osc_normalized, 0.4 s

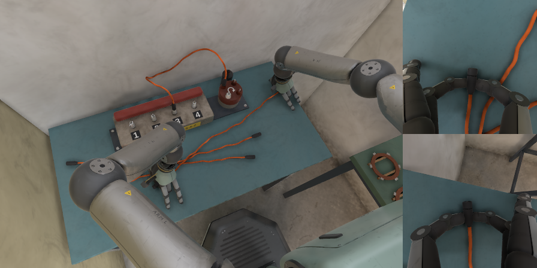R 657 -342 2, 6 -35 -93, -96 -29 4, 9, tips 0 -16 128, 23 89 140, 0 10 130, -23 101 130. L 446 319 0, -14 33 -94, 94 33 -3, 9, tips 0 17 127, 23 -89 140, 0 -10 129, -23 -105 127. Base. Camera 223 284 927, 36 -20 -91, -37 -93 5

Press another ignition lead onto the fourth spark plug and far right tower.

[-0.010, 0.032, 0.300, 0.151, -0.014, -0.061, 1.00, 0.000, 0.000, 0.000, 0.000, -0.006, 0.001, 0.000, 0.000, 0.000, 0.000, -0.018, 0.011, 0.026, -0.049, 0.351, -0.115, -0.134, 0.101, 1.00, 0.000, 0.018, 0.010, 0.000, 0.050, 0.029, 0.000, -0.025, 0.022, 0.000, 0.023, 0.019, 0.000, 0.000, 0.000]
